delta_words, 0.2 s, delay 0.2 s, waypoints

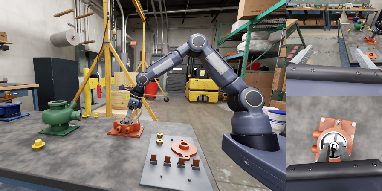R -81 242 683, -35 94 -1, -5 0 100, 23. L 409 -56 60, -95 24 21, 23 7 97, 110. Base. Camera 1145, 0 17 99, 100 -2 0

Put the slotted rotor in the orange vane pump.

R right 0 tipaway 0 open 13 L right 0 tipaway 0 B500500500
